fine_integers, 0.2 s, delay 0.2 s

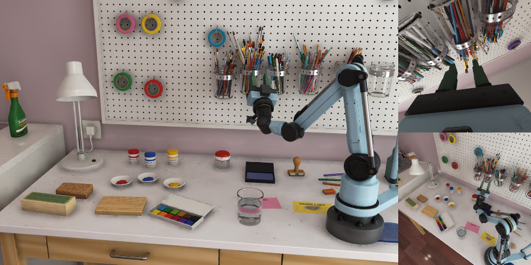R 451 -39 1188, 65 -48 59, 51 85 14, 38. Camera -556 1013 1455, 75 -58 -31, -61 -79 0
45079,-3893,118762,3758,8684,-4318,3751

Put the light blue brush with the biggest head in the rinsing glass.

46296,-5277,120382,3735,8732,-4283,1351
